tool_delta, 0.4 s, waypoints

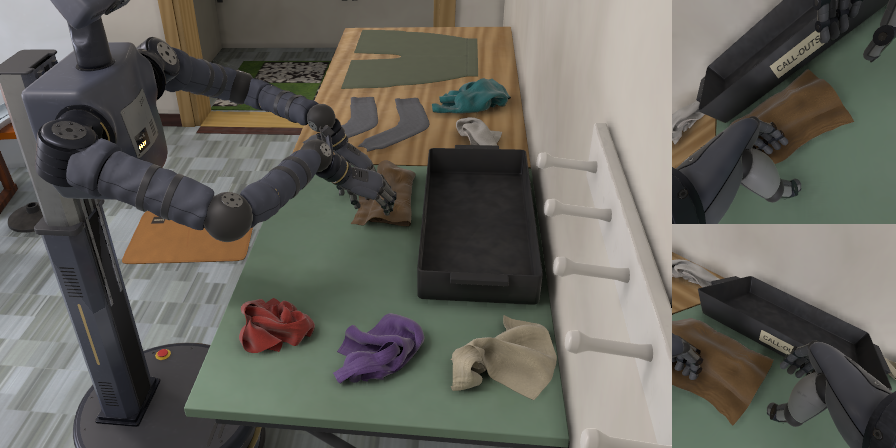R 31 927 1482, 9 95 31, 100 -7 -7, 54, tips 14 12 125, 21 81 125, 4 81 126, -13 82 122, -28 84 109. L -8 998 1652, -12 99 -5, -98 -11 15, 55, tips 15 -12 125, 21 -82 126, 4 -82 126, -13 -82 122, -28 -84 109. Base. Camera 1019, -3 55 83, 100 6 0

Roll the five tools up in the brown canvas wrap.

R500500500500500500501t500500500i500499500m500499500r500499500l500499500 L499519503500500500501t500500500i500501500m500500500r500500500l500500500 B500500500
